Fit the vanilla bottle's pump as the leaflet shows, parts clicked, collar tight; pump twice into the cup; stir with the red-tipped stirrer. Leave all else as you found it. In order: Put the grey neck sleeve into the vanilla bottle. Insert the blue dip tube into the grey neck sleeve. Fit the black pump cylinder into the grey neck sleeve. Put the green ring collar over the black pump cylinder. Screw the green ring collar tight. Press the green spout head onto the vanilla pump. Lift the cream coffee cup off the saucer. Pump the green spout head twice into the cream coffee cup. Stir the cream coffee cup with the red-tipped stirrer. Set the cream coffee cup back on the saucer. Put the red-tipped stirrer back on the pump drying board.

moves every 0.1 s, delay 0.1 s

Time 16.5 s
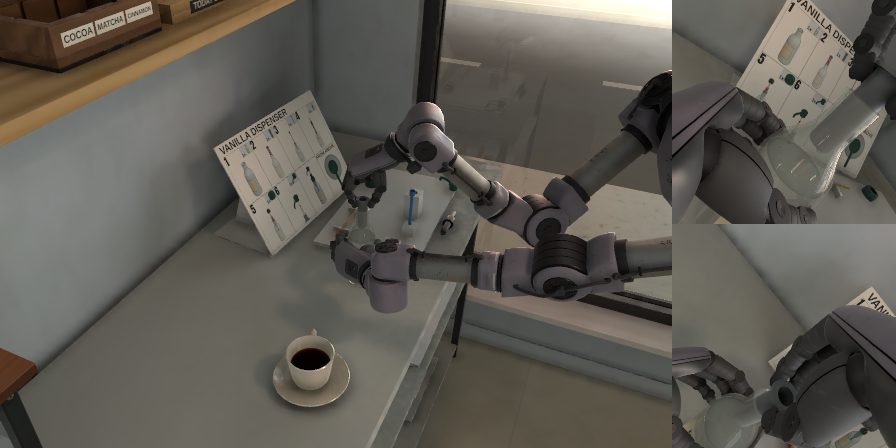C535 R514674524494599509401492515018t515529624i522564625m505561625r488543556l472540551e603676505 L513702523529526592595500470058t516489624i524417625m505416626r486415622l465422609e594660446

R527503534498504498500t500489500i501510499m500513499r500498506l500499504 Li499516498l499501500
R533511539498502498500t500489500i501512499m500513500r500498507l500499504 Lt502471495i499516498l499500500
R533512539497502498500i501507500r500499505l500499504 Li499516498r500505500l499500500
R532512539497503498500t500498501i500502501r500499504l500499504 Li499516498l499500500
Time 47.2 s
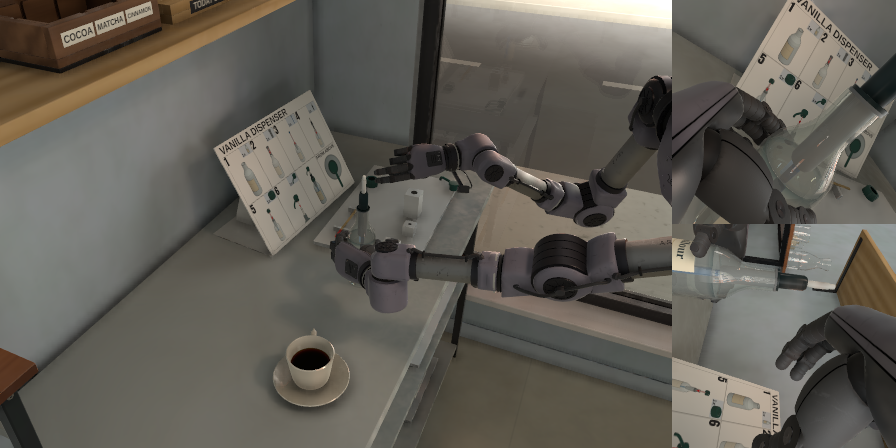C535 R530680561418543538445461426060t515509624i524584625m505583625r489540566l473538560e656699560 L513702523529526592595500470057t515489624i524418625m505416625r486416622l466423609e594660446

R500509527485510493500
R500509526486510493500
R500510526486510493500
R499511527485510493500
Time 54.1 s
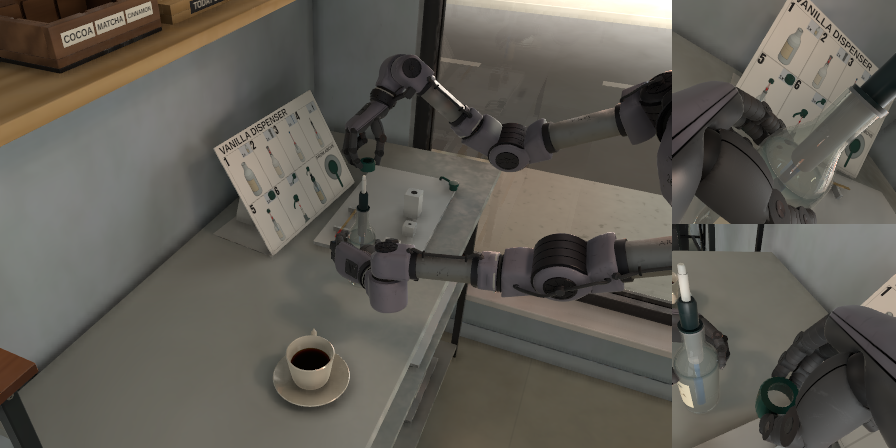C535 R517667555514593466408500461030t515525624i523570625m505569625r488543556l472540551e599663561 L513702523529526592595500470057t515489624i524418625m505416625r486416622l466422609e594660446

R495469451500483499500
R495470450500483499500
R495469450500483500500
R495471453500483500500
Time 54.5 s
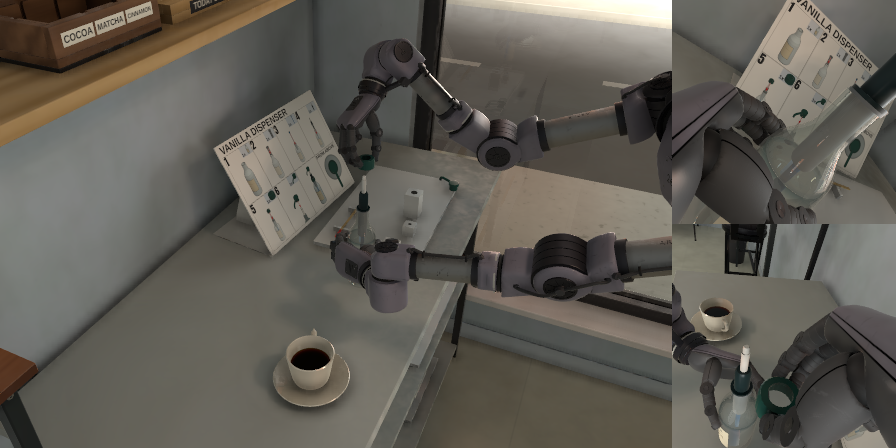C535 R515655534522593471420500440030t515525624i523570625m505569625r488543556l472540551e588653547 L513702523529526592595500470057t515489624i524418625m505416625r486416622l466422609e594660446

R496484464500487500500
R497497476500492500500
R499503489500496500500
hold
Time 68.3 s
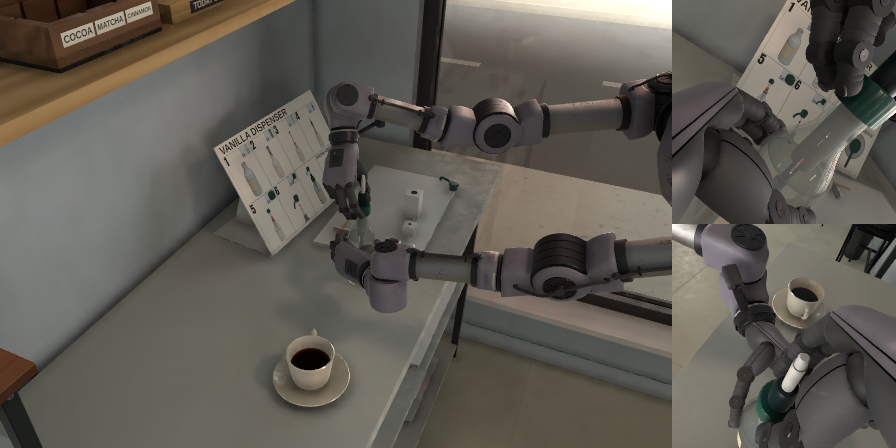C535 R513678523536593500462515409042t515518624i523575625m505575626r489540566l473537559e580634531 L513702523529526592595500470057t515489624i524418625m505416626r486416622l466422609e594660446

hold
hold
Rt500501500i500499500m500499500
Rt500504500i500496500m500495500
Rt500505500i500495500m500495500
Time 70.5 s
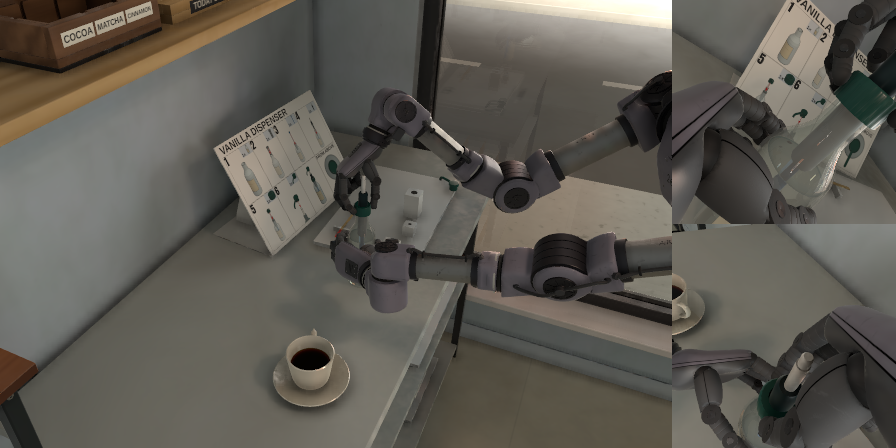C535 R513678523514593467401515499031t515523624i522568625m505570625r488542556l473539552e598674526 L513702523529526592595500470057t516489624i524418626m505416626r486416622l465422609e594660446

R503501500500545499500r500501500l500501499
R503501500500544499500
R503501500501544499500
R503501499501544499500
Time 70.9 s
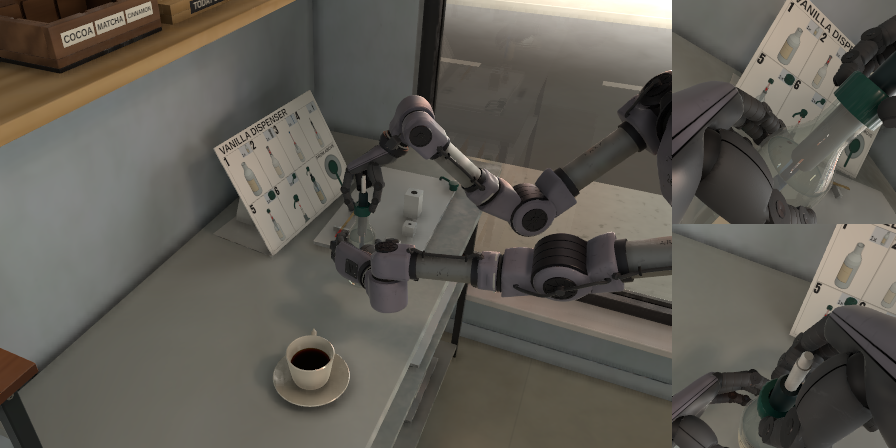C535 R513678523491593464421515559031t515523624i522568625m505570625r488543556l472540551e602677511 L513702523529526592595500470057t516489624i524418626m505416626r486416622l465422609e594660446

R503501499501545499500
R503501498500545499500
R503501498500545499500
R502500498500544500500
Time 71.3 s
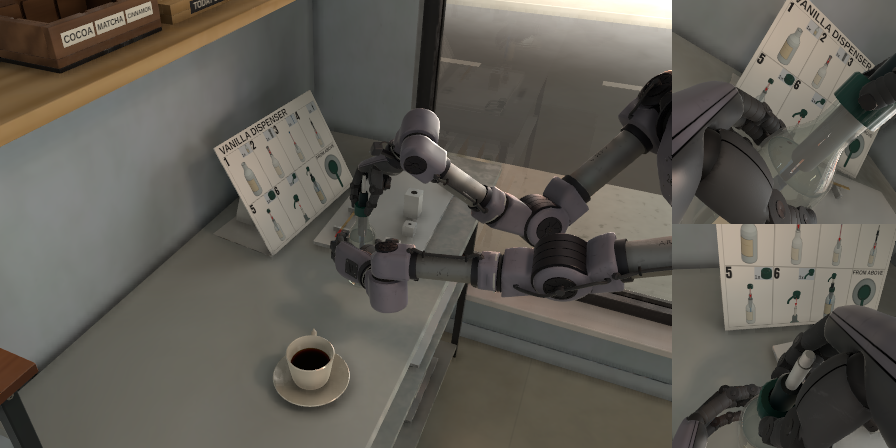C535 R514678523472593476472515595031t515523624i522568625m505570625r488543556l472540551e602673501 L513702523529526592595500470057t515490624i524418626m505417626r486416622l466422609e594660446

R502500498501540500500
R502500498500524500500
R501500500
hold
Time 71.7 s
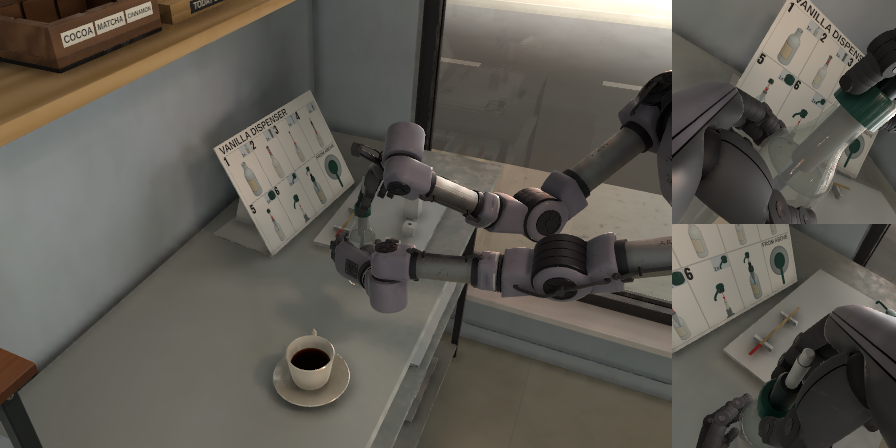C535 R514678523464593492516515598031t515523624i522568625m505570625r488543556l472540551e599668499 L513702523529526592595500470057t515490624i524419626m505417626r486416622l466423609e594660446

hold
R500500500500498499500t502514497i499494498m500493498
R500500500500496499500t500503500i500498500m500498500
R500500500499495500500t500499500i500501500m500501500
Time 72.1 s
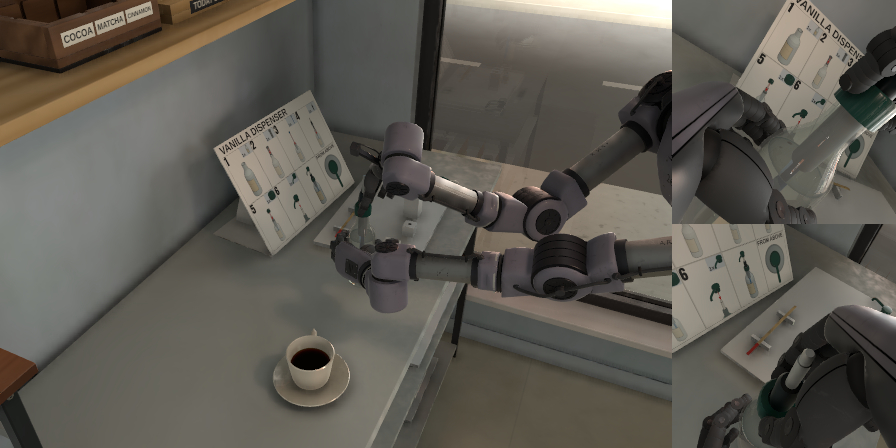C535 R514678523465593492515514598031t515523624i522568625m505570625r488543556l472540551e599668499 L513702523529526592595500470057t515490624i524418626m505417626r486416622l466423609e594660446

R501500500499493500500
R500501501500480500500i500501500m500501500
R499501502500466500500t499500500i500501500m500501500
R498500503499456500500t499497500i500503500m500504500
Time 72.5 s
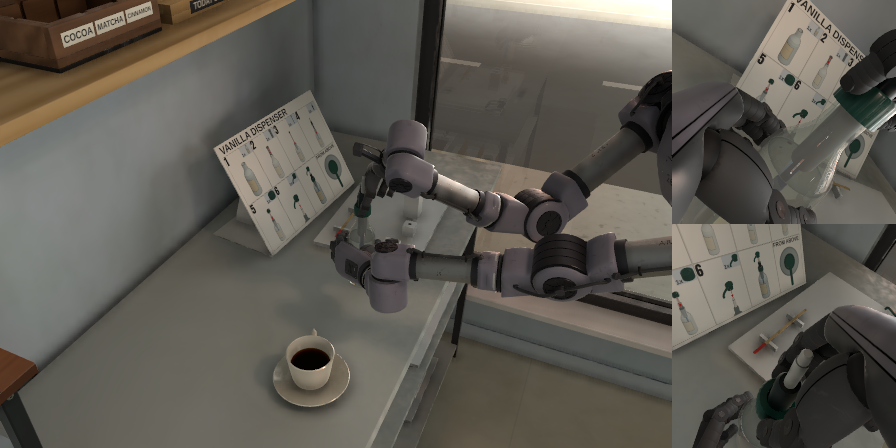C535 R514678523467593485495515599035t515521624i523570626m505571626r488543556l472540551e601672500 L513702523529526592595500470057t515490624i524418626m505417626r486416622l466422609e594660446

R497499502499451500500t499495500i500504500
R497499502500450501500
R497500501500449501500t500499500i500503500m500501500r500499503l500499503
R497500501500448500500t500501500r500498506l500499504
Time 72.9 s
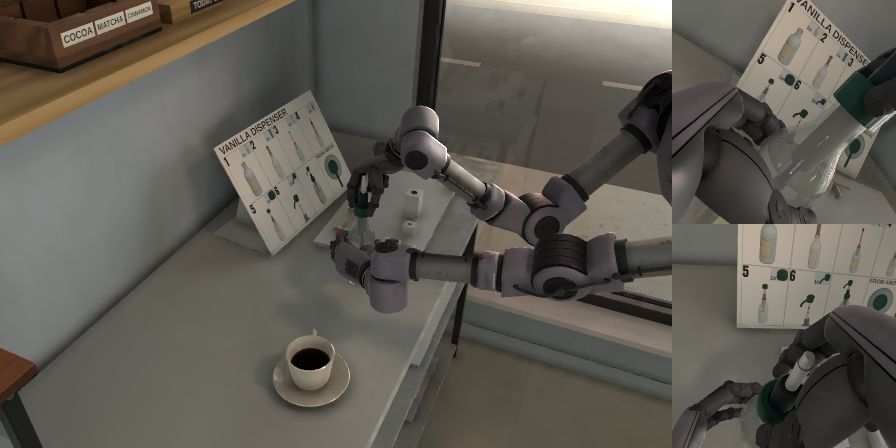C535 R513678523485593467433515573043t514516624i523574626m505575626r488543556l472540551e602677511 L513702523529526592595500470057t515490624i524418626m505417626r486416622l466422609e594660446

R497499500500448500500i500501500r500497507l500499504
R497499499499449500500r500498506l500499504
R497499498499450500500t500501500l500499504
R497499498499450500500r500500502l500499503
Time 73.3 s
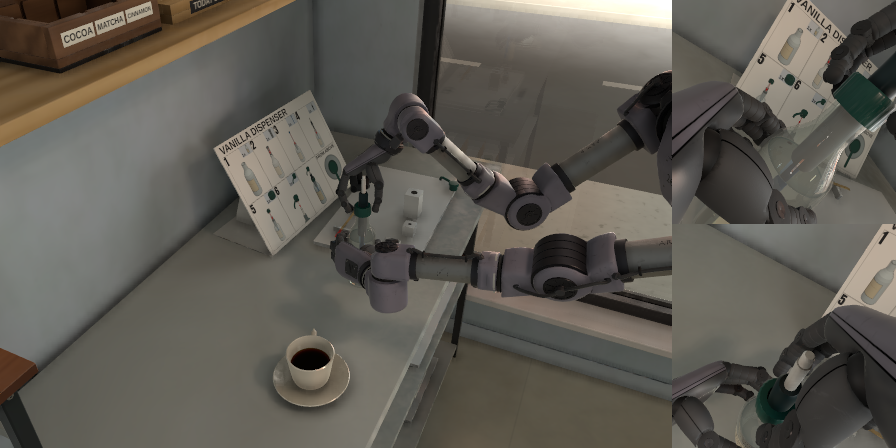C535 R513679523511594466402515510043t515518624i523576626m505575626r489540564l473538557e597673526 L513702523529526592595500470057t515490624i524418626m505417626r486416622l466422609e594660446

R498499498499449500500
R499499498499450499500l500500501
R499499498499451499500
R499499498499460500500
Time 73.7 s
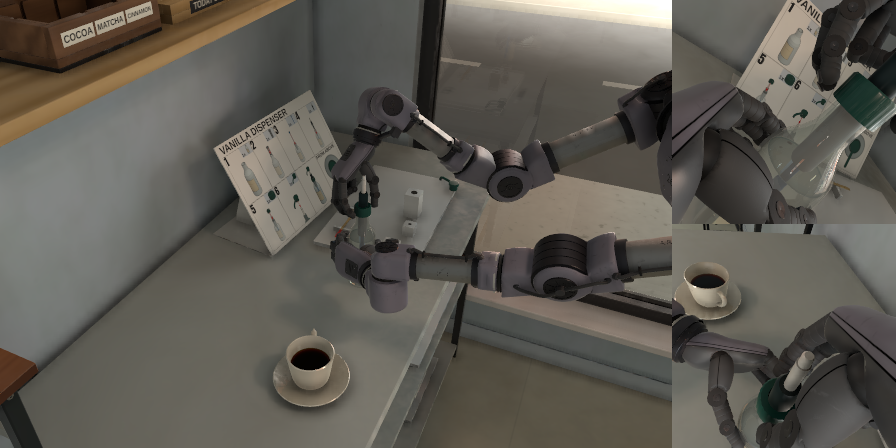C535 R513678523532593483421516441042t515518624i523576626m505575626r489540566l473538559e587657533 L513702523529526592595500470057t515490624i524418626m505417626r486416622l466422609e594660446

R500499498499470501500
R500499497500474500500
R500499498500477500500
R500499499500485500500
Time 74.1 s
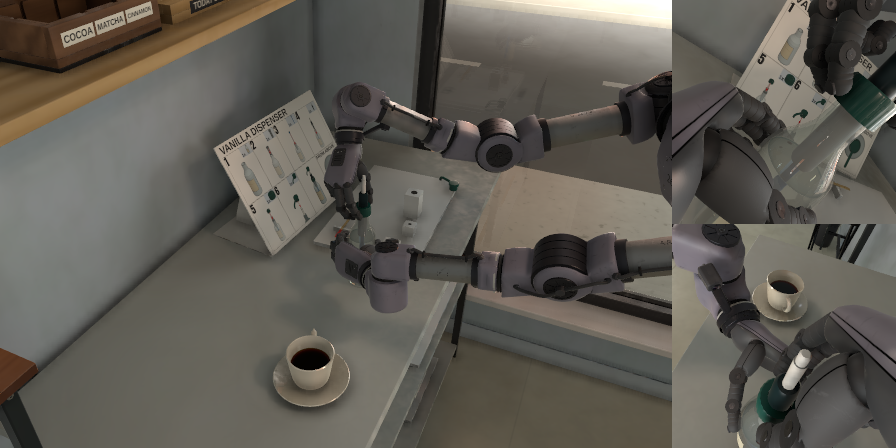C535 R513678522537593497455515412042t515518624i523576626m505575626r489540566l473538559e581638531 L513702523529526592595500470057t515490624i524418626m505417626r486416622l466423609e594660446

hold
hold
hold
Rt500504500i500496500m500496500
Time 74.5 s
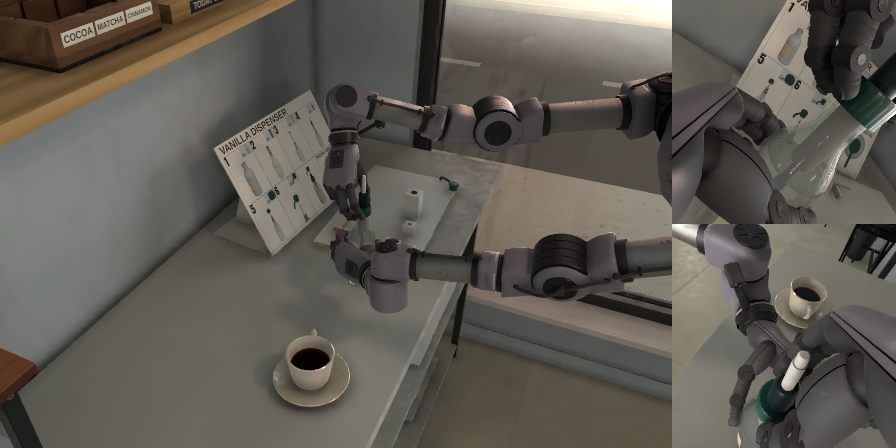C535 R513678523536593500462515409042t515518624i523576626m505575626r489540566l473538559e580633531 L513702523529526592595500470057t515490624i524418626m505417626r486416622l466423609e594660446

Rt500505500i499494500m500494500
Rt500505500i499494500m500494500
Rt500499500i499494500m500494500
Rt500499500i499494500m500499500
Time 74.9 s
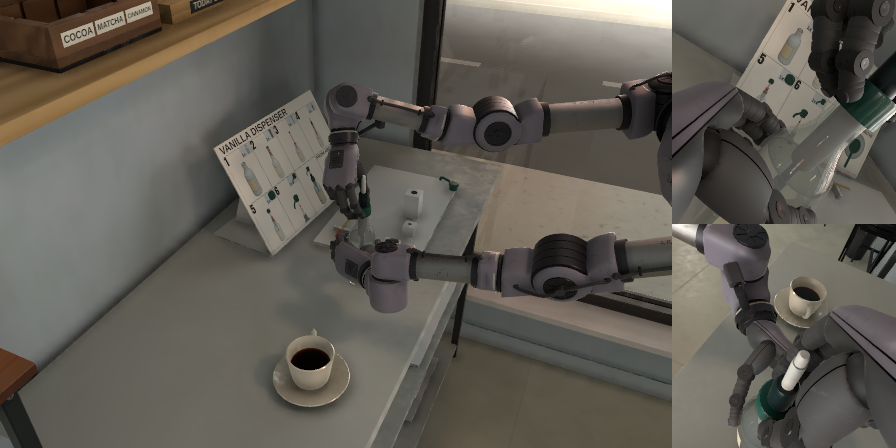C535 R513678523536593500462515409034t515521625i523570626m505570626r489540566l473538559e580633531 L513702523529526592595500470057t515490624i524418626m505417626r486416622l466423609e594660446

Rt501506499i500497499m500497499
Rt501516497i500496498m500495497r500500498l500500498
Rt502518496i500495498m500493497r500500497
R500500500500505500500t501516497i500494499r500500497l500500497
R499500501500515500500i499492499m500492498r500500497
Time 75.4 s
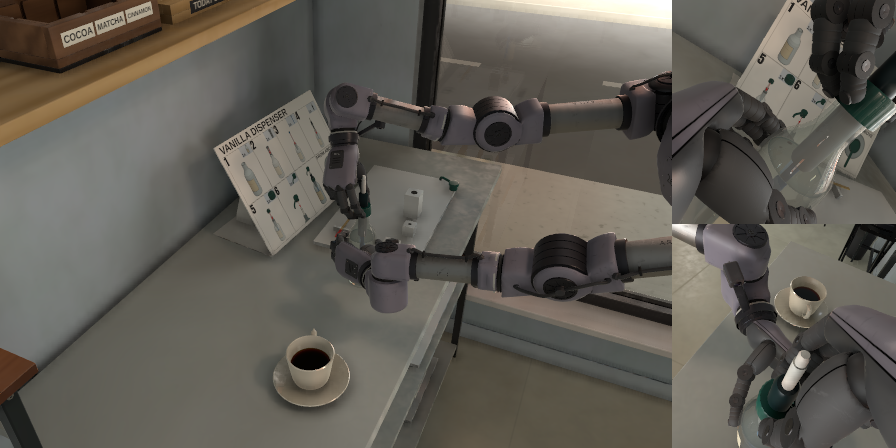C535 R513678523536593500462515409031t515523624i522568625m505569625r489540563l473538557e581636531 L513702523529526592595500470057t515490624i524418626m505417626r486416622l466423609e594660446

R500500502500523500500t502515497i499492498r500500497l500500498
R501500502500527500500t502517496i499491498m500491497r500500497l500500498
R501500502500534500500t503520495i499491497m500490496r500501497l500500498
R501500503500541500500i499490497r500501497l500501498
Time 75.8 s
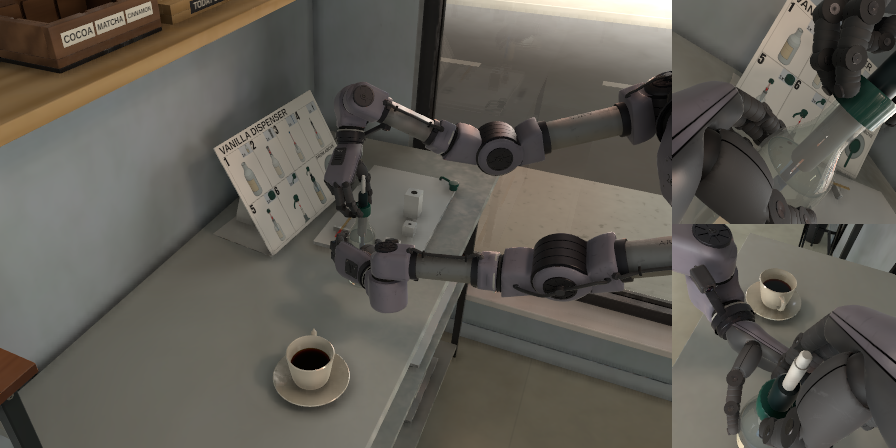C535 R513678523534593488434515426031t514523624i522568626m505569625r489540559l473538555e587656533 L513702523529526592595500470057t515490624i524418626m505417626r486416622l466423609e594660446

R501501503500544500500l500501498
R501500502500544500500t503521495m500490497r500501498l500501498
R501500502500544500500l500501498
R502500502500545499500
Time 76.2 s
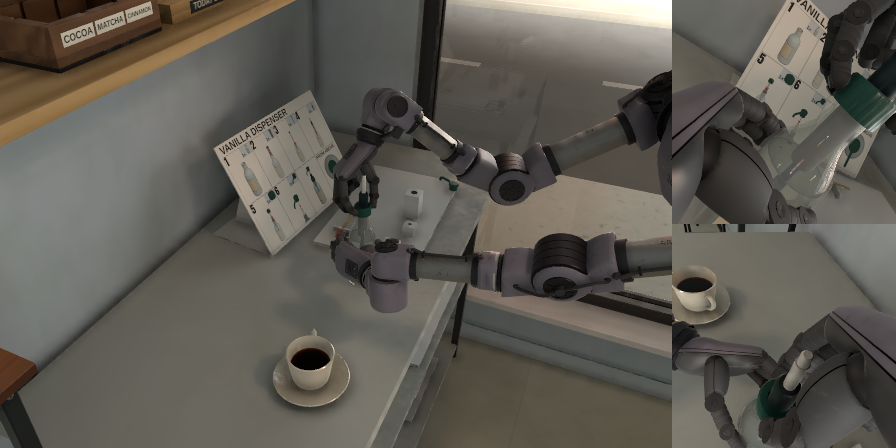C535 R513678523520593470403514479031t515523624i522568625m505569625r488542556l473539552e596671529 L513702523529526592595500470057t515490624i524418626m505417626r486416622l466423609e594660446

R503500501500545499500
R503500500500545500500
R503501500501544500500
R502500500501545499500
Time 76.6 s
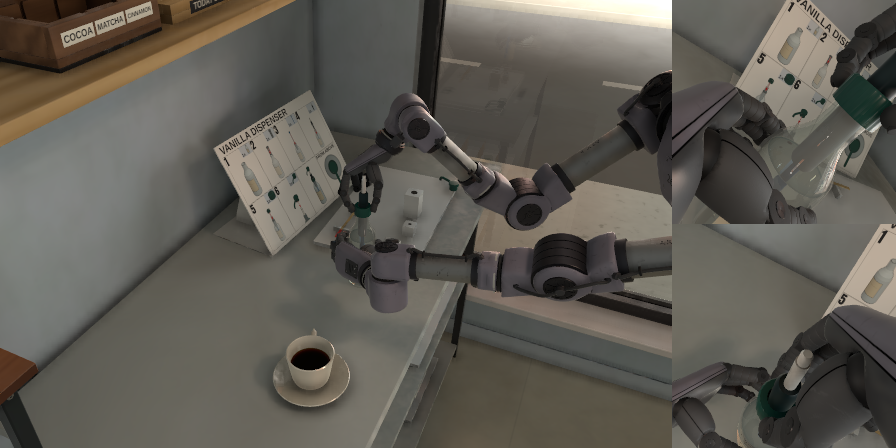C535 R513678523498593463410514542031t515523624i522568625m505569625r488542556l472540551e602677516 L513702523529526592595500470057t515490624i524418626m505417626r486416622l466423609e594660446

R502500499500545499500
R502500498500545499500
R503500498500545499500
R502500498501544499500
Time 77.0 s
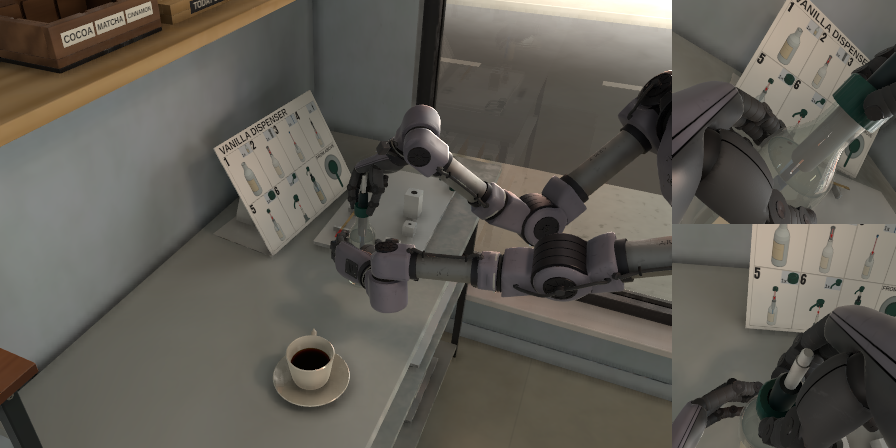C535 R514678524476593472454515588031t515523624i522568625m505569625r488542556l472540551e603675503 L513702523529526592595500470057t515490624i524418626m505417626r486416622l466423609e594660446

R502500498501545499500 Lt501468494i499517497m500511498
R502500497500542500500
R501500498500526500500
R500500500500511500500
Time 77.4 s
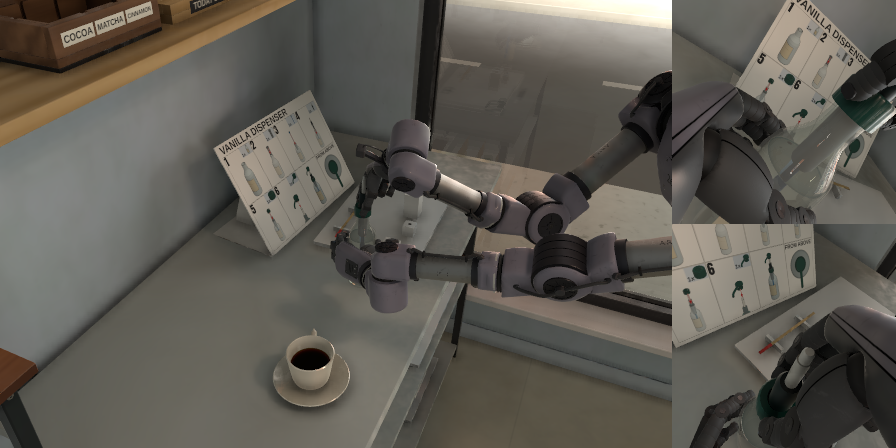C535 R514679523465593490512515598031t515523624i522568625m505569625r488542556l472540551e599668499 L513702523529526592595500470057t515490624i524419625m505417626r486416622l466423609e594660446

hold
hold
R500500500499498500500t502516496i499493498m500493497r500501500
R500500500499497500500t500505499i500498499m500497499
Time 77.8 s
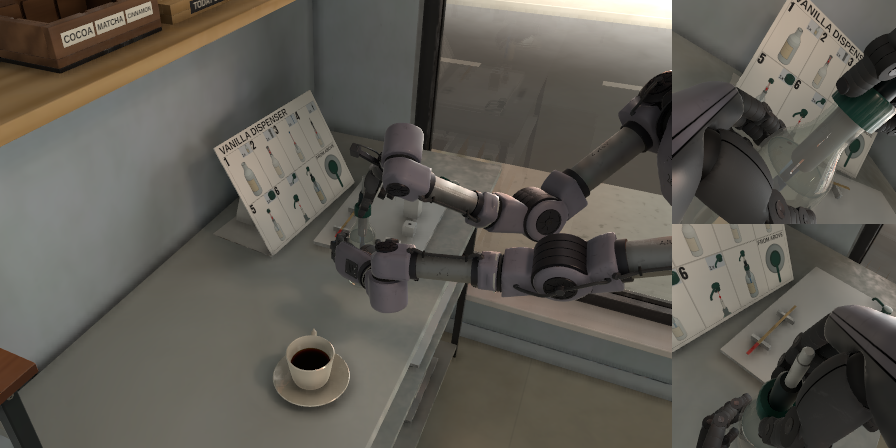C535 R514679523464593492516515598031t515523624i522568625m505569625r488542556l472540551e599668499 L513702523529526592595500470057t515490624i524418625m505417626r486416622l466423609e594660446

R500500500500496500500t500499500i500501500m500501500r500499500
R500500500500494500500r500499500
R499500501500480500500i500501500m500501500
R498500502500465500500t500499500m500501500
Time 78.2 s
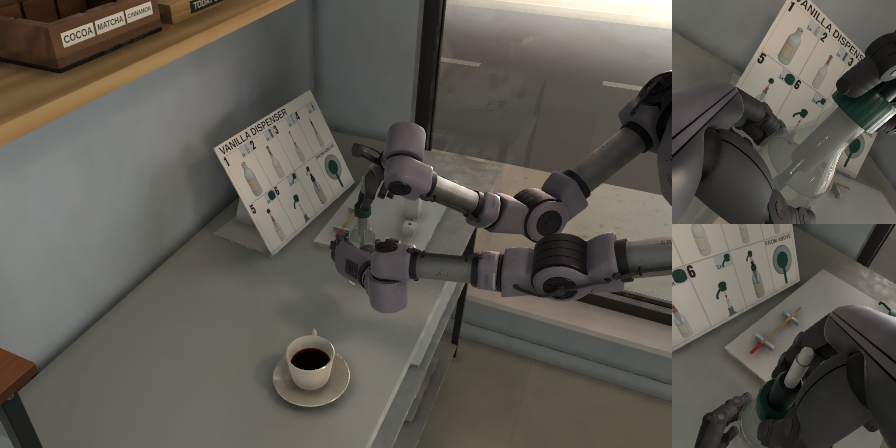C535 R514679523465593489508515599034t515521625i523570625m505570625r488542556l472540551e600670499 L513702523529526592595500470057t515490624i524418625m505417626r486416622l466423609e594660446

R498500503500455500500t500497500i500503500m500503500
R498500502500451500500t500495500i500505500m500506500r500499503l500499502
R497499501500451500500t500497500m500504500r500499505l500499504
R497500501500449500500t500500499r500500506l501498505
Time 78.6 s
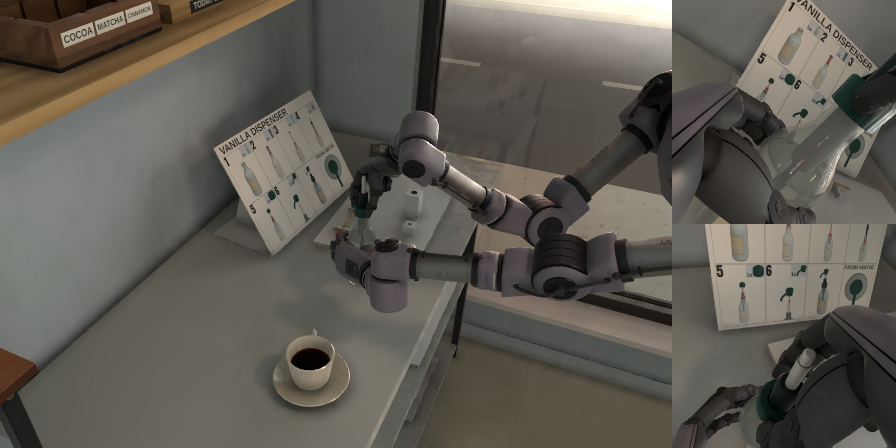C535 R513679523480593470447515583042t515517625i523574625m505575625r488541558l473539552e603676507 L513702523529526592595500470057t515490624i524418625m505417626r486416622l466423609e594660446

R497499501499450500500t500501500i500501500r500499506l500499505
R497499500499449500500t500501500r500499505l500499504
R497499500499449500500
R497499499500450500500
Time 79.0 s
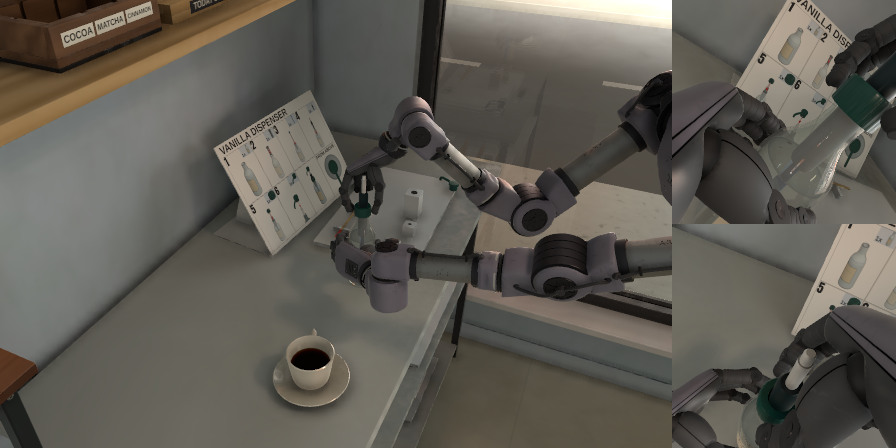C535 R513679523505593465405515526043t515518624i523575625m505576625r489540565l473537558e599675523 L513702523529526592595500470057t515490624i524418625m505417626r486416622l466423609e594660446

R497499499499450500500
R497499498499450500500
R498499498499450499500l500500501 Lt503468494
R499499497499452499500
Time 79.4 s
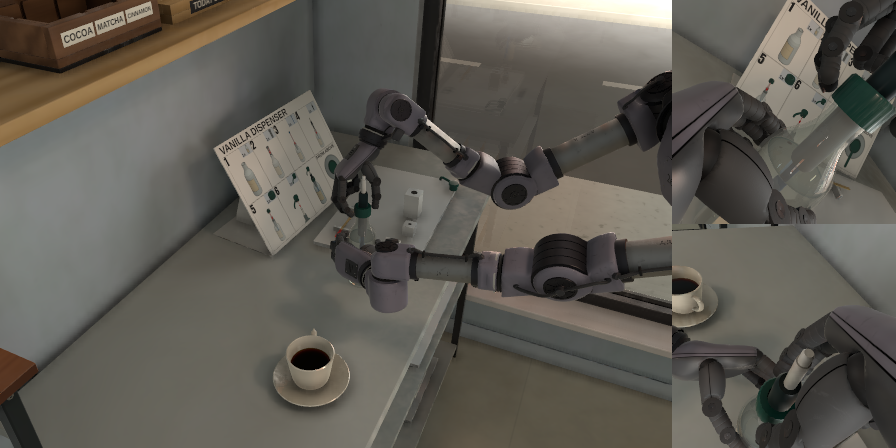C535 R513679523527593477411515456043t515518624i523575625m505576625r489540566l473537559e590662533 L513702523529526592595500470057t515490624i524419625m505417626r486416622l466423609e594660446

R499499498499460500500
R500499498500470501500
R500500498500474501500
R500500498500477500500
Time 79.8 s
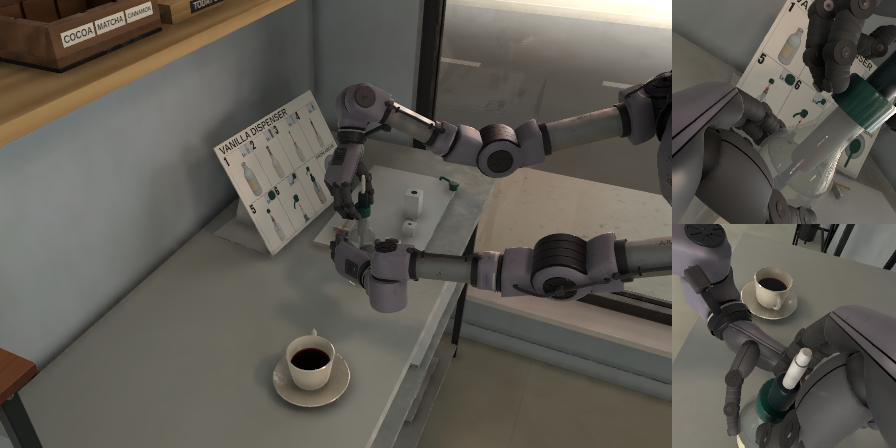C535 R513679523536593494446515417043t515518624i523575625m505576625r489540566l473537560e582644532 L513702523529526592595500470057t516490624i524418625m505417626r486416622l466423609e594660446

R500499499500485500500
hold
hold
hold
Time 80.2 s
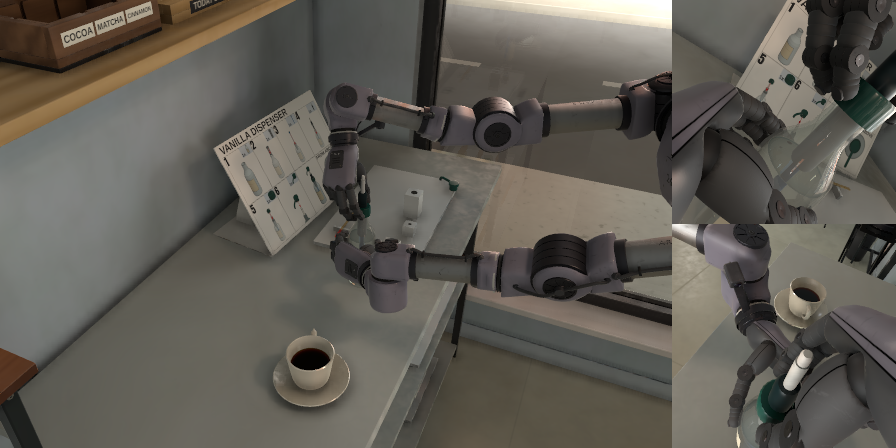C535 R513678522536593500462515409043t515518624i523575625m505576625r489540566l473537560e580634531 L513702523529526592595500470057t516490624i524418625m505417626r486416622l466423609e594660446

Rt500502500i500499500m500498500
Rt500505500i500496500m500495500
Rt500505500i500496500m500495500
Rt500505500i500496500m500495500
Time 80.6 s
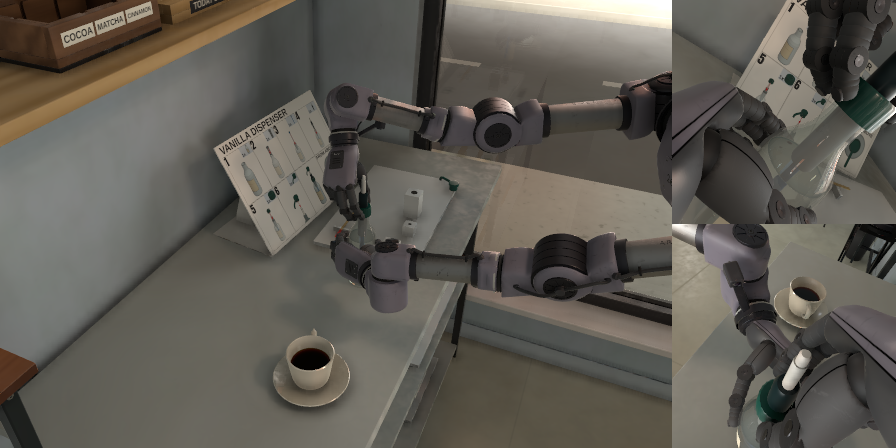C535 R513679523536593500462515409037t515521624i523573625m505572625r489540566l473537560e580634531 L513702523529526592595500470057t516490624i524418625m505417626r486416622l466423609e594660446

Rt500499500i500496500m500495500
Ri500496500m500500499
Ri500496500m500500499
Rt500503500i500501500m500498500
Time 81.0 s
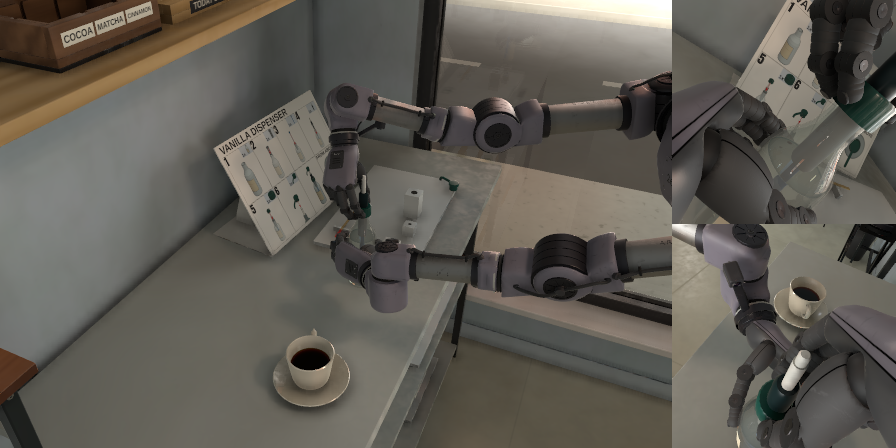C535 R513679522536593500462515409035t515520625i522568625m505570625r489540566l473537560e580634531 L513702523529526592595500470057t516490624i524418625m505417626r486416622l466423609e594660446

Rt501518496i499493498m500491498r500500499l500501498
Rt502529491i499487496m500486495r500500497l500500497
R500500500500501500500t503529491i499486496m500485494
R500500501501510500500t503529491i499485496m500484494r500500497l500500498
R500500502501519500500t503529490i499484495r500500497l500500498
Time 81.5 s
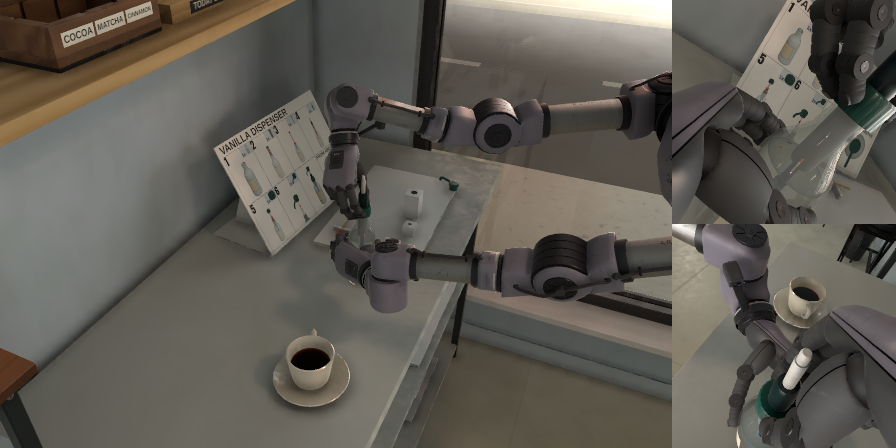C535 R513678522536593499460515409030t514523624i522567625m505569625r489540563l473537557e581639531 L513702523529526592595500470057t516490624i524418625m505417626r486416622l466423609e594660446

R501501502500525500500t504532489i499483495m500483494l500500498
R501501502500529500500t505536486i499482494m500481492r500500497l500500498
R500500503500533500500t506539484i498480493m500479491l500501498
R501501502500533499500r500501497l500501498
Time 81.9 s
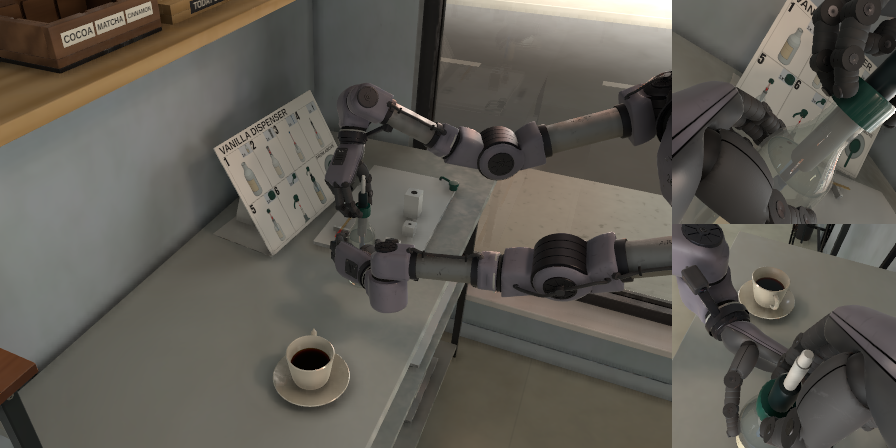C535 R513679523533593486429515431030t514523624i522567625m505568625r489540559l473538554e588658533 L513702523529526592595500470057t516490624i524418625m505417626r486416622l466423609e594660446

R501501502500533499500l500501498
R501501502500533500500 Lt501469494
R501501502500534500500r500501499l500501498
R502501502500533499500
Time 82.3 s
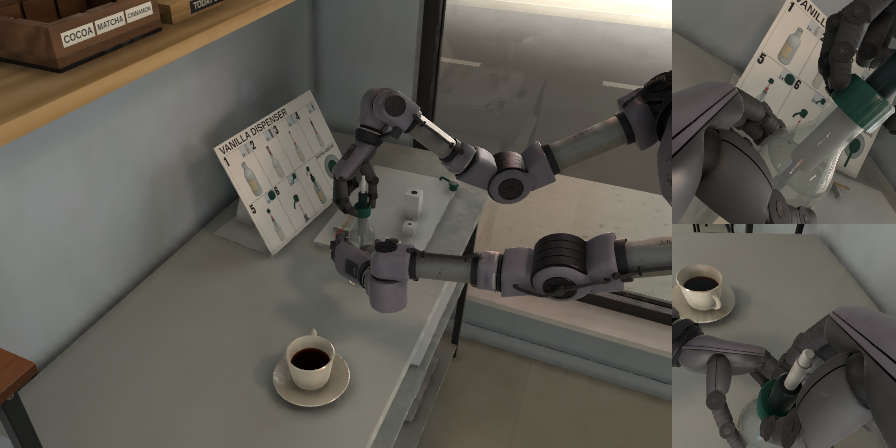C535 R513679523522593472405514472029t514524624i522567625m505568625r488541557l473539552e595670530 L513702523529526592595500470057t515489624i524418625m505417626r486416622l466423609e594660446

R501500501500533499500
R502501501500533499500r500502499l500501500
R502501501500533499500
R502501501501533499500
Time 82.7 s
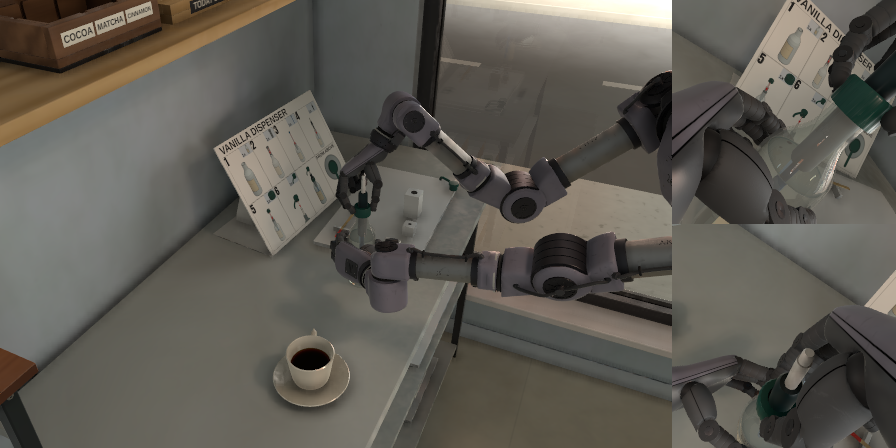C535 R513679523507593464403514519029t514523624i522567625m505568625r488543556l472540551e600676522 L513702523529526592595500470057t515490624i524418625m505417626r486416622l466422609e594660446

R502501500501533499500
R502501499500534499500
R503501499500533500500
R503501499500533500500
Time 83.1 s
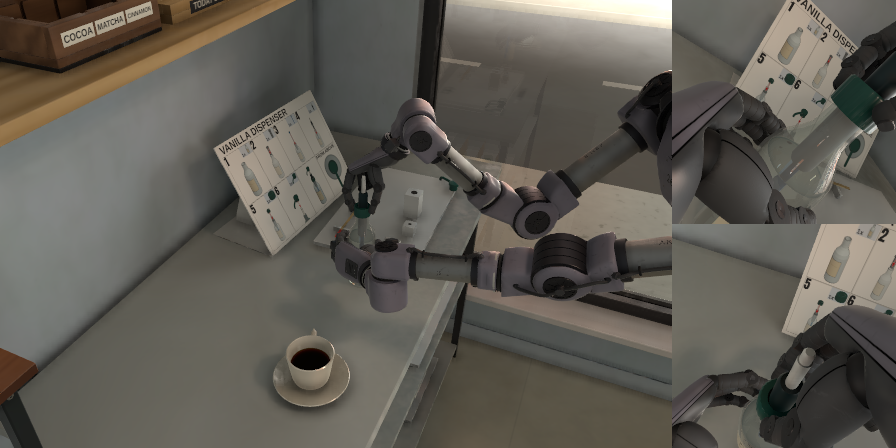C535 R513679523489593465423515562029t514523624i522567625m505568625r488543555l472540551e603677511 L513702523529526592595500470057t515490624i524418625m505417626r486416622l466422609e594660446

R502501499500534499500
R502501500500534499500
R502501500501528499500t511539484m500478490 L500500499500499500500
R502501500501516499500
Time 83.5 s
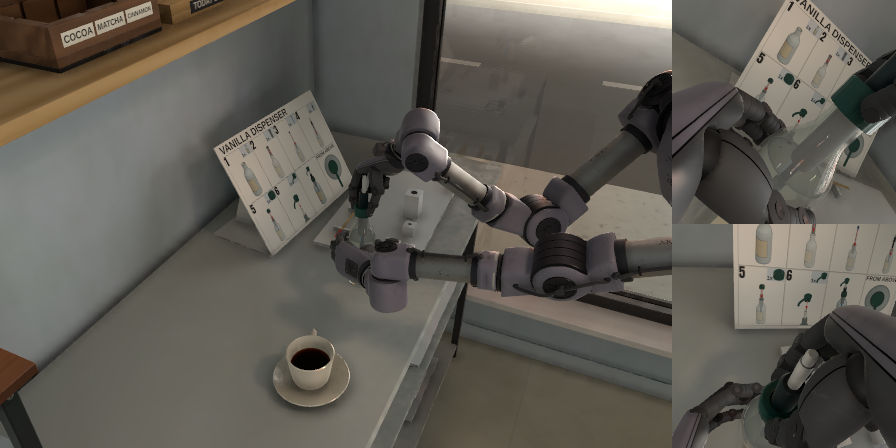C535 R513679523474593473459515590029t509524624i522566625m505569625r488543555l472540551e603675502 L514701523529526592595500470057t514490624i524418625m505417626r486416622l465422609e594661446

Lt503469494
Rt515539484
hold
R501501500500507500500
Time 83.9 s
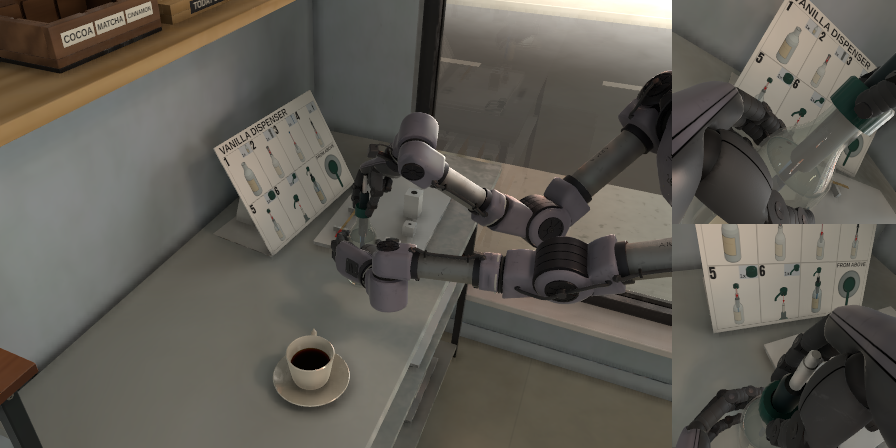C535 R513679523473593476467514593029t509524624i522566625m505569625r488543555l472540551e603674502 L514701523529526592595500469057t514489624i524418625m505416626r486415622l465422609e595662446

R502501500499520500500t516540484
R502501499499531499500 Lt504469494m500512497
R502501498500536499500
R501501498500537500500
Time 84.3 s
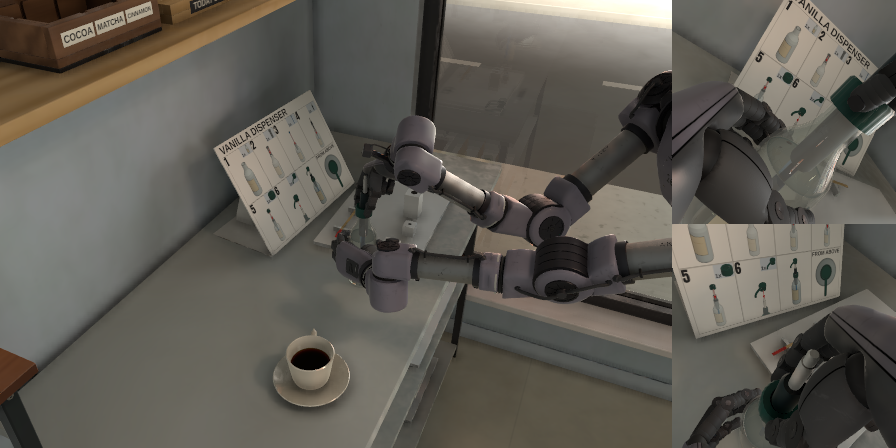C535 R514679523467593484495515599029t509523624i522566625m505569625r488543555l472540551e601670499 L514701523530526592595500469056t514489624i524419625m505417626r486416622l465421609e595661446

R501501499500537500500t518540483
R502500498500532499500i499485495m500477490 Lt506468495i499514498m500510498
R502499498500519499500t506534485i499490497m500477490 L496501499
Rt496513495i499490497m500474488 Lt506465494i499509499m500506499r500502500
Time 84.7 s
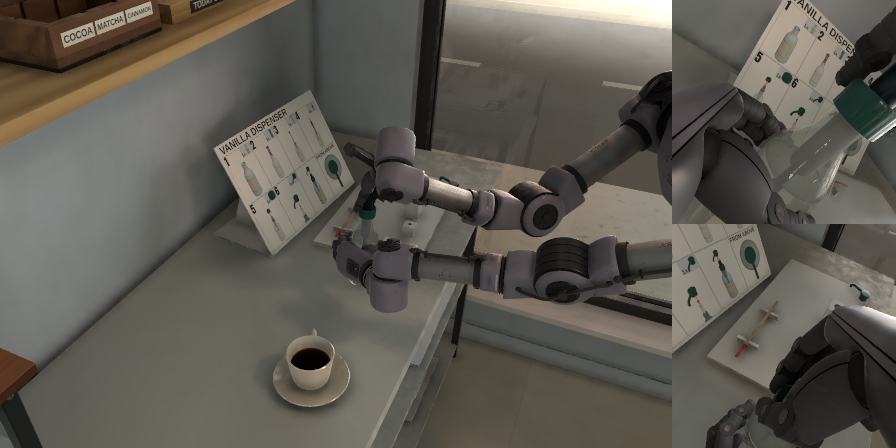C535 R514679524463593502540513591000t526550616i521555622m505565624r488543555l472540551e595663499 L514701523529526592595501469056t514493624i523423625m505421625r486418622l466422609e595662446

Rt494507499i499489496
Rt495509498i499489496m500474487
Rt497506498i499494497m500484493
R501501496496498500500t500501499i500499500m500498499 Lm500505499r500502500l500501500
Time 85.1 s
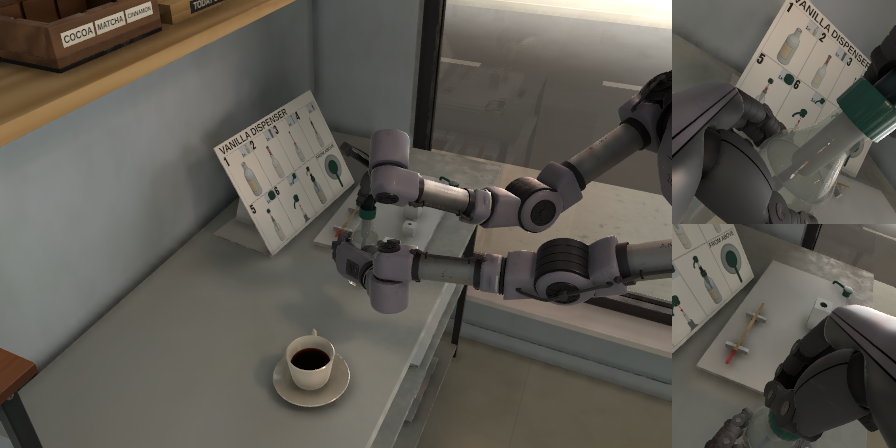C535 R514679524463593505542512590000t525548618i521553623m505563625r488543555l472540551e595662499 L514702523529526592595501470056t515494624i523424625m505421625r486418622l466423609e595662446

R502501497496496500500t500500499i500501500m500501500 Ll500501500
R502501497497495500500t500499499m500500499 Lt504464494l500501500
R501501498497490500500t499498500i500501499m500500499 Ll500502500
R500501499497476500500i500501499m500500499 Ll500502500
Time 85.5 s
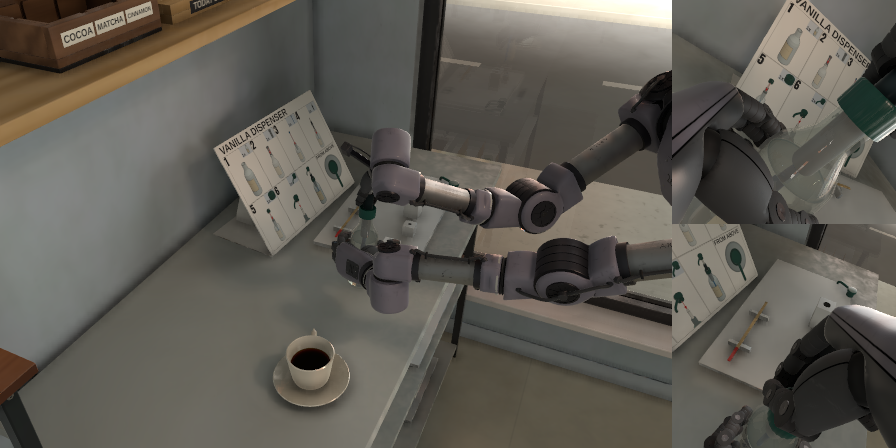C535 R514679524463593502538513592000t527549616i521555623m505566625r488543555l472540551e596664499 L514702523528526592595501470056t515494624i523424625m505421625r486418622l466422609e595662446

R500501501498462499500t497492502i500505500m500503499 Ll500502500
R501501501499454500500t493478507i501512501m500507499r500498504l500498504 Ll500502500
R500501501499451500500t490465509i502519502m500511500r500499505l500499504 Ll500502500
R500502501498450500500t488458509i501514502m500507501r500499505l500499505 Ll500502500
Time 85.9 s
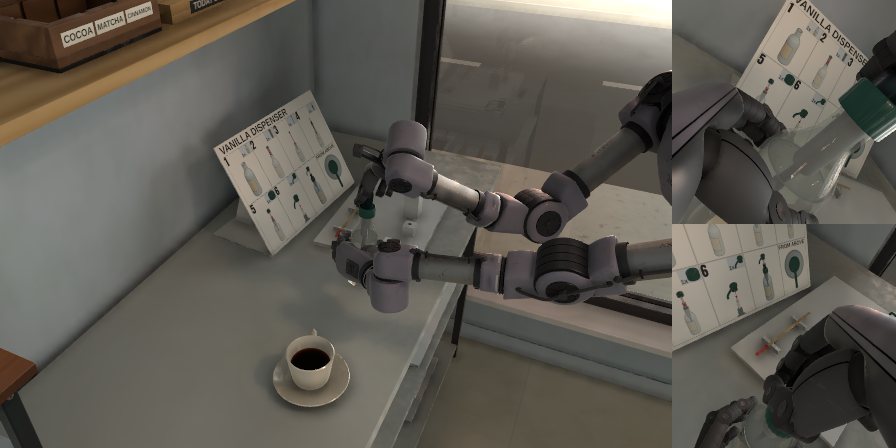C535 R513678524468593483487514598009t528545616i522565623m505572624r488542558l473539553e602672501 L514702523528526592596501471057t516494624i523423625m505421625r486418622l466423609e595662447

R500505500498449499500t485457506i501506501m500502501r500499505l500499504 Ll500502500
R499504501499449500500t484473500m500498500r500499505l500499504 Li500511498
R498499501500457501500t494500500r500499504 Lt501467494i499514498m500509498r500503500
R498497501500475501500t501514501m500499500r500499502 Lt501468494r500503500
